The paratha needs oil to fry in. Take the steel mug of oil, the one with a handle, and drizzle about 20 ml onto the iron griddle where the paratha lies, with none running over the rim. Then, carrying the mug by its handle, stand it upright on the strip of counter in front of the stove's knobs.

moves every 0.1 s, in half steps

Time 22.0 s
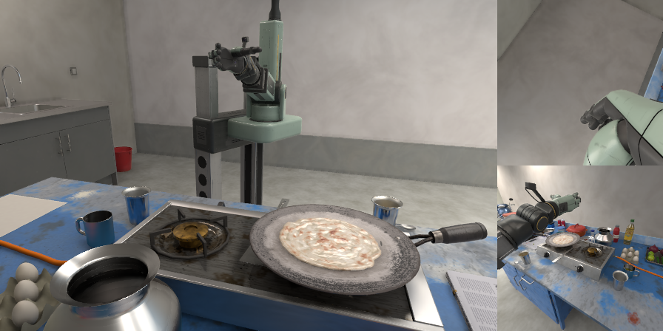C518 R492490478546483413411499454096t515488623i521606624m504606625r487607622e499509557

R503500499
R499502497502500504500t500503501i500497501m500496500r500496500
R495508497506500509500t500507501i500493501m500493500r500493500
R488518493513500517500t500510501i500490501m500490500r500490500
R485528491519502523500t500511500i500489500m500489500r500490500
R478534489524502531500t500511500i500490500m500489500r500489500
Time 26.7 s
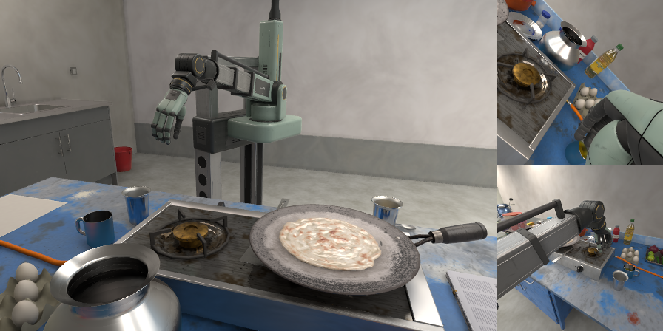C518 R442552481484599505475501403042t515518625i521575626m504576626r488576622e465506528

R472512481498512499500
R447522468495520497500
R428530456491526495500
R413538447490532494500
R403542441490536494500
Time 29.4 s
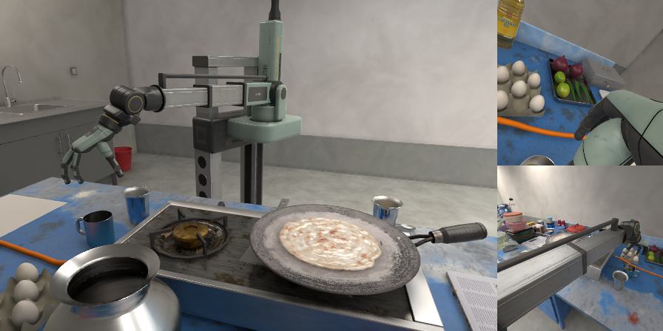C518 R394573451496600494423494436096t539477617i521575626m504605627r486606620e428525496

Rt519498493m500514496r499513495
Rt514500495m500514496r499513494
Rt512500495m500513495r499512494
Rt508500496m500510496r499509495
Rt508500496m500508497r499506497
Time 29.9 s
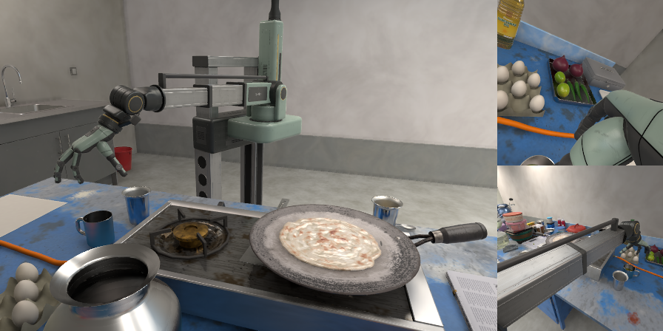C518 R394573451496600494423494436096t563477609i521575626m504626620r485625612e428525496

Rt510500494m500505498r500504498
R502498501t509501495m500503499r500503499
R500504504499500502500t511502494r500503499
R495512511496500502500t510502494r500503498
R492526521495500504500t511502493r500504498
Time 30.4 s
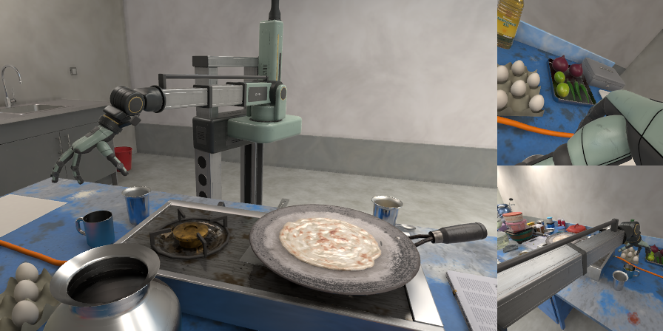C518 R394574452496600494423493436096t578478601i521575626m504631618r484631610e428526497

R488536528492500505500t511503492
R485544533491500506500t510503492
R483546536491500506500t510502491
R483546536491500506500t508502492
R484544535491500506500t508502492
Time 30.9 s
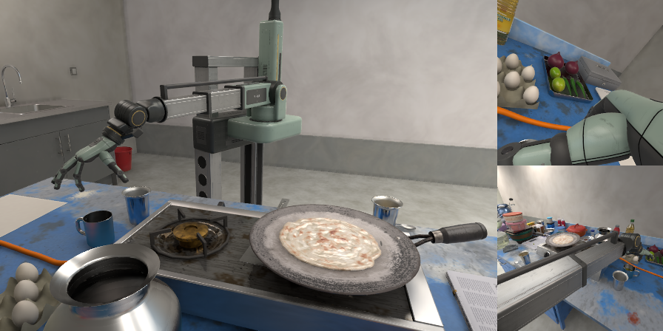C518 R390583458492599488424486437096t594483589i521575626m504631618r484634608e427536506

R488536528492500505500t508503491
R492528521495500504500t507503492
R497514512496500502500t508504491
R499506506t506504492
Rt506503492
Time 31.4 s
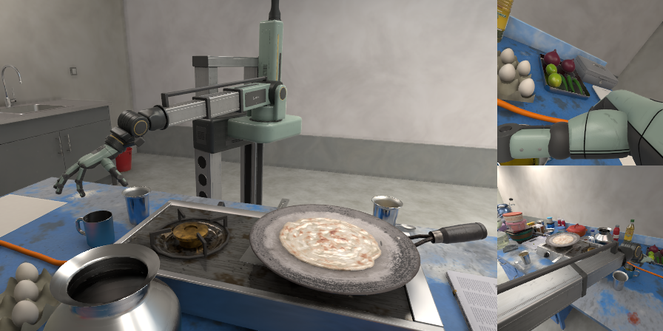C518 R388589463490598484424482437096t606490577i521575626m504631618r484634608e426542511

Rt506502490
hold
Rt506504489
R503502499t506505488
R503508499t505505489
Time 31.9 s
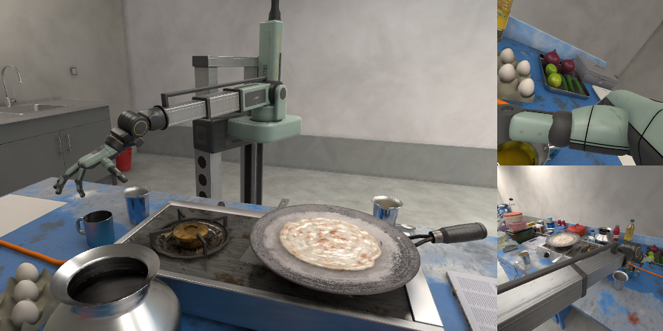C518 R387589463490598484424482437094t613494564i521575626m504631618r484634608e426543511

R503516499
R503526499
R503534499
R503540499
R502542501
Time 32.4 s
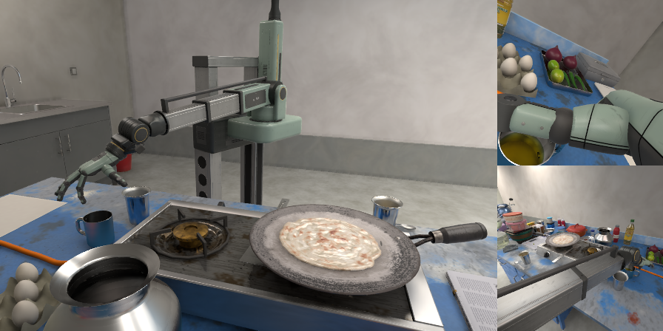C518 R388595462490598484424482437090t617498555i521575626m504631618r484634608e426548511

R502544501
R502544501
R503544499
R500542496
R497538489502498501500
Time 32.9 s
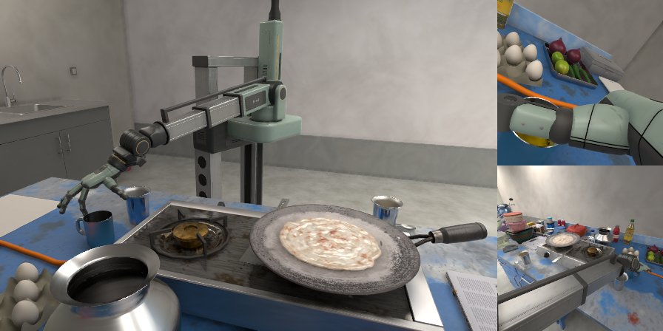C518 R387605462490598484424482437090t617498555i521575626m504631618r484634608e426556511

R493528481503496499500
R488516469504492500500
R486504461504490500500
R489498456504490500500
R493496454504490498500
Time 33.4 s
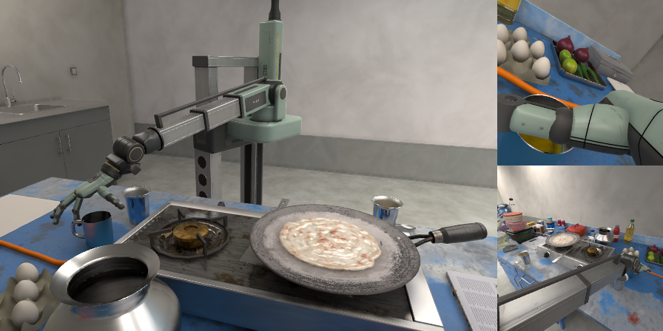C518 R385609456490599486428483433090t617498555i521575626m504631618r484634608e422559505

R500496453504490498500
R505496454505488499500
R512496453504488500500
R518496455504490500500
R523496458504490498500
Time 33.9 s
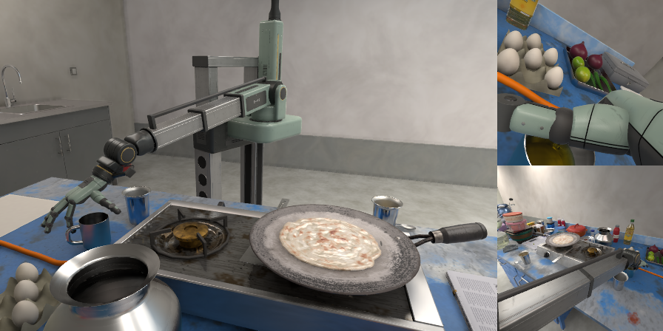C518 R386608447492599489433486427090t617498555i521575626m504631618r484634608e420558496

R527496463504490498500
R529496468504490498500
R530496474503492499500
R526496481503494499500
R519496488
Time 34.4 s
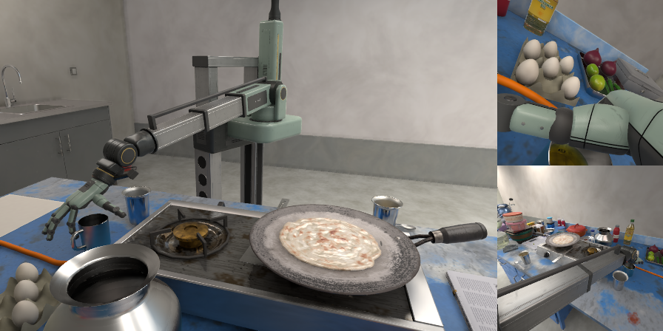C518 R391608440494599491437489423090t617498555i521575626m504631618r484634608e422557489

hold
R505496499500498500500
hold
hold
hold
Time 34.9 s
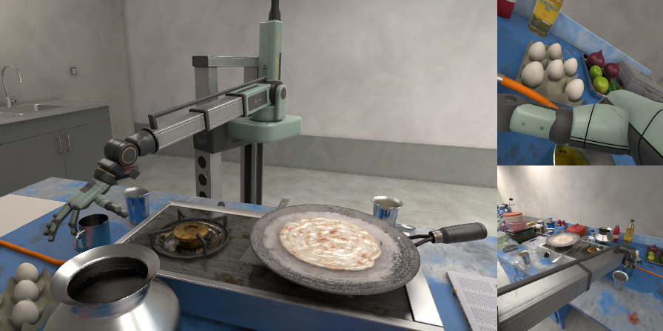C518 R392608440494599491439490422090t617498555i521575626m504631618r484634608e423557489

hold
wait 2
R502498501
hold
hold
R507498497502498501500
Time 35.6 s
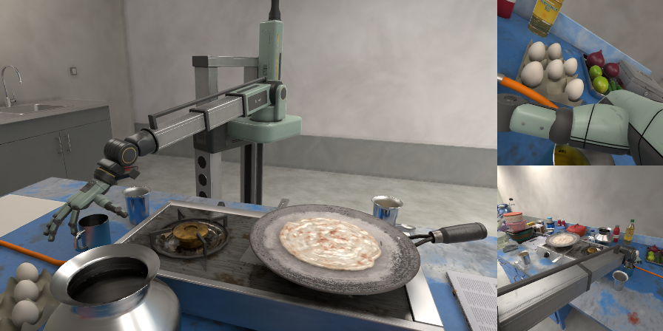C518 R392608440495599491439490422090t617498555i521575626m504631618r484634608e423557489

R514498492501494503500
R524496487501488503500
R533496485502482504500
R542496485502478504500
R548498490502476504500
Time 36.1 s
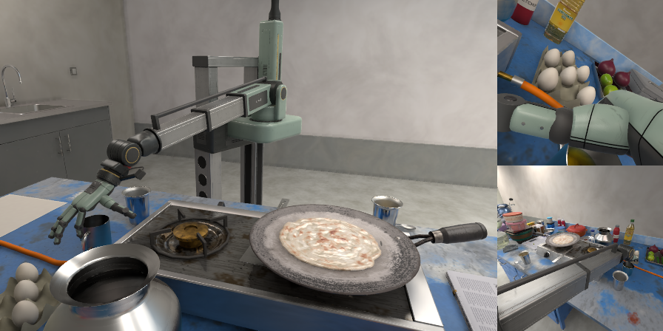C518 R397608437493599492446490416090t617498555i521575626m504631618r484634608e425557488

R550498498502476504500
R549498508502476504500
R544496520502476504500
R539496528501476505500
R532496536501478505500
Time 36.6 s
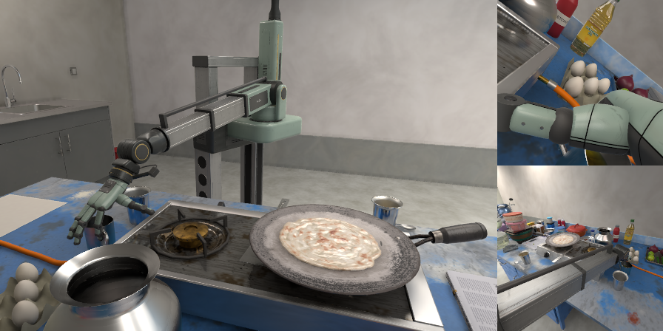C518 R407608440491599492464489407090t617498555i521575626m504631618r484634608e430556492

R522498541502478504500
R511498544502480504500
R501498540502480504500
R496498533502484504500
R494498525501488503500
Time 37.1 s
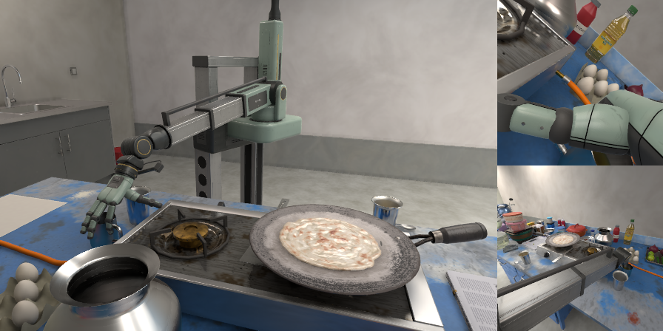C518 R408608448489599492477490403090t617498555i521575626m504631618r484634608e430556500

R497496512
R503494499
R509486489502500501500
R512478484
R513468487505502503500
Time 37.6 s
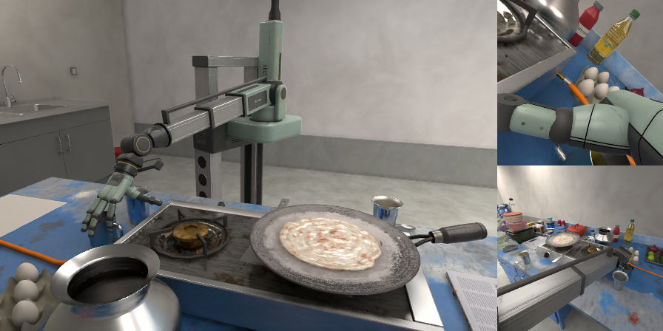C518 R408606448489599492479490403090t617498555i521575626m504631618r484634608e430555500

R512460491505504503500
R514452492509504505500
R517446492510506506500
R523446486514510508500
R526450483515514509500
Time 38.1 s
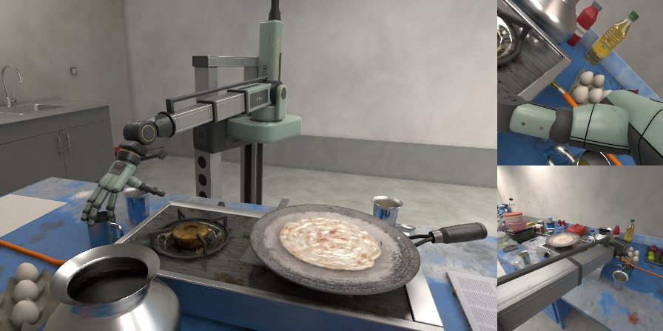C518 R411597446485599499476495403090t617498555i521575626m504631618r484634608e435545496

R524458484515514509500
R520466486512512507500
R511480493
R508488495
R503496499502500501500
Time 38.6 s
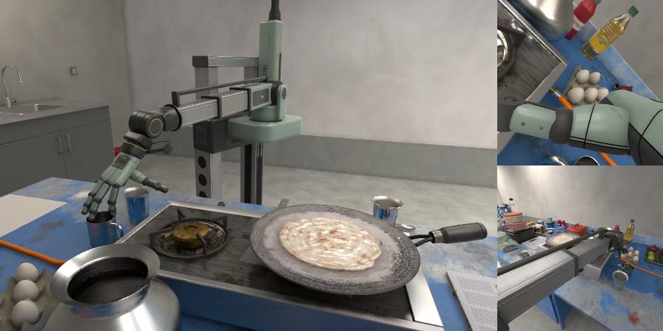C518 R414591444481598508469501405090t617498555i521575626m504631618r484634608e441539490

R503498499
hold
hold
Rt482491530m500472507r503469514
Rt455487553m500468507r503466514
R503498499501500503500t425494561m500470505r502468510
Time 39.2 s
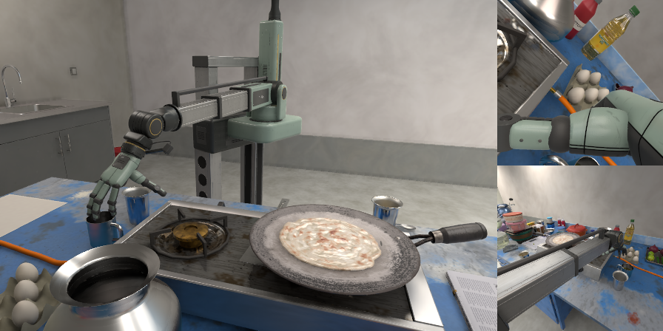C518 R414591444481598508469502405088t601489583i521575626m504609625r487611620e441539489

R504498498502498504500t414510542m500485501r501484502
R504498498502498504500m500490500r500489500
R502500497502498504500m500491500r500490500
R502500497502498504500t491508500m500490500r500489500
R502500497503498507500t498508500m500489500r500489500
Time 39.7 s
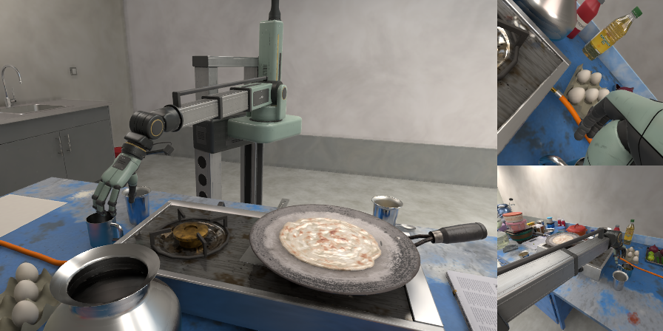C518 R414591444479597509470502405069t516499625i521575626m504590625r487590622e442539489

R504498498503496507500t499510500m500489500r500489500
R504498498t500510500m500493500r500495500
R504498498502496504500t500510500m500495500r500495500
R505500496502498504500t500510500m500496500r500497500
R505500496502498504500t500505499i500496499m500496499
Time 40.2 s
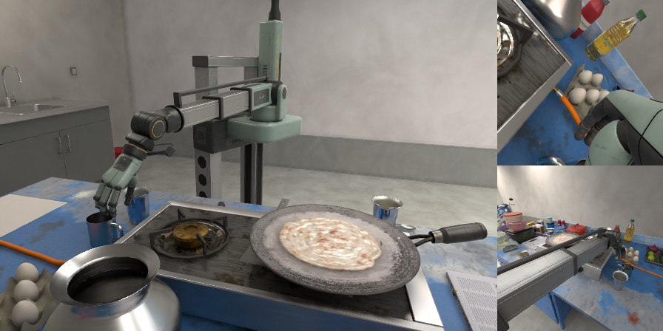C518 R414591443475596511472503404046t515515625i521575626m504577625r487577622e443539487

R505500496502498504500t500499500i500500499m500499500
R502498497501498505500t500501500i500501500m500499500
R502498497503496507500t500506499i500499500m500499500
R504500498t501516497i500493499m500496499
R504500498502496504500t500501500i500501500m500501500
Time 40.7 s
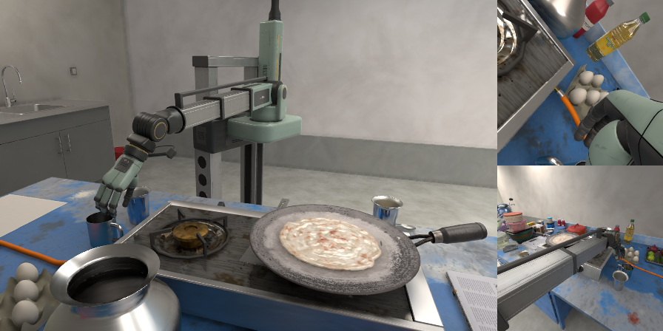C518 R414591442471595512473504404040t515519624i521574625m504574625r487576622e444540486

R504500498502498504500i500503501
R504498498502498504500i500505501m500502501
R504498498502498504500
hold
hold
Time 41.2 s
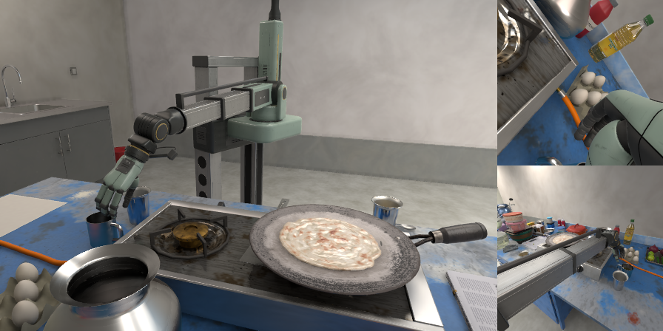C518 R415592442469594513475505403041t515519624i521575625m504575626r487576622e445540485

R501508498
R501518498
R502534501
R502544501
R502554501
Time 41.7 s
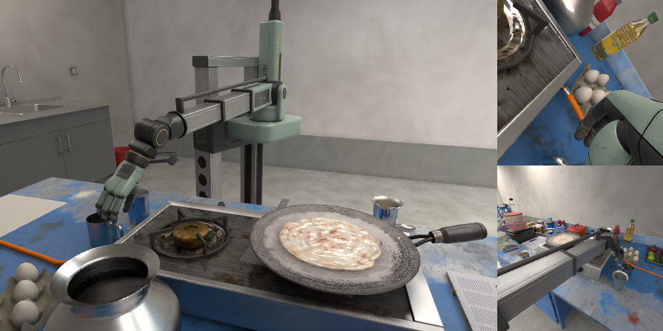C518 R415596442468594513475505403041t515519624i521575625m504575626r487576622e445544485

R500558500
R500558500
R502554501
R503544499
R503534499
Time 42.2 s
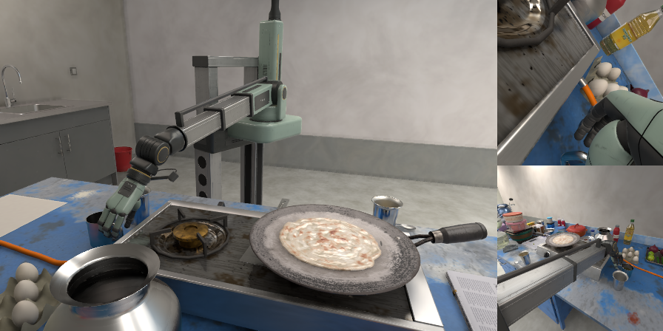C518 R414608442468594513475505403041t515519624i521575625m504575626r487576622e445555485

R503524499
R502516501
R502508501
hold
hold
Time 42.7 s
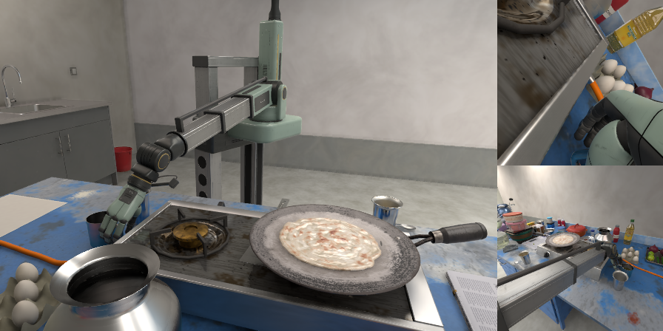C518 R414612442468594513475505403041t515519624i521575625m504575626r487576622e445558485

hold
Rt500505500i500496500m500496500r500496500
R500498500t500506500i500495500m500494500r500495500
Rt500506500i500495500r500495500
Rt500505500i500495500m500494500r500495500
Rt500504500i500495500m500494500r500495500
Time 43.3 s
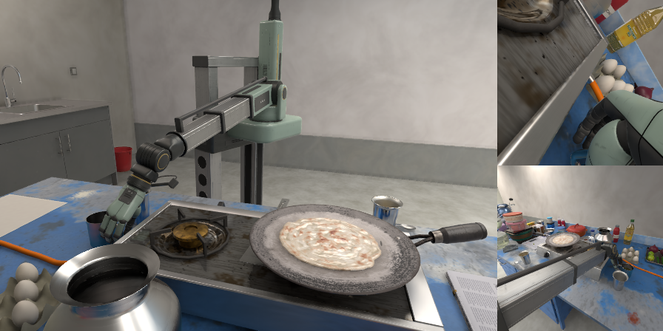C518 R414612442468594513475505403027t515526624i521569625m504568626r487569622e444558485

Rt500504500i500495500m500494500r500495500
Rt500504500i500495500m500494500r500495500
Rt500505500i500495500m500494500r500495500
Ri500495500m500494500r500495500
Rt500505500i500495500m500494500r500494500
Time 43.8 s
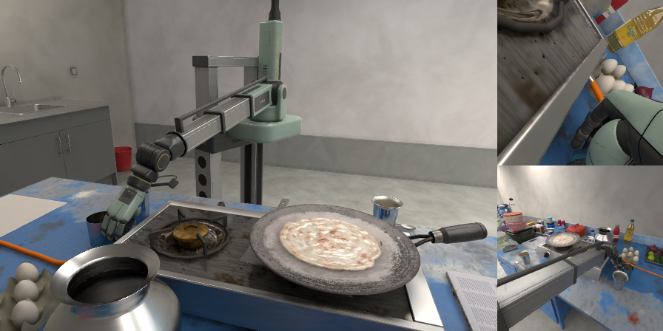C518 R414612442468594513475505403013t515532625i521561626m504558626r487562622e444558485

Rt500505500i500495500m500494500r500494500
Rt500505500i500494500m500494500r500494500
Rt500505500i500494500m500495499r500494500
Rt500503499i500498499m500499499r500494500
Rt501509497i500496498m500498498r500494500
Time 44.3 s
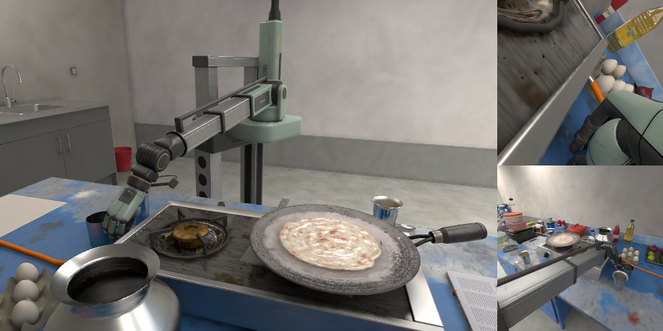C518 R414612442468594513475505403004t515535625i521557626m504553626r487552622e444558485

Rt502515494i499493497m500497498
Rt502517493i499491496m501495497
Rt501517494i499489496m501494498
hold
Rm500494497
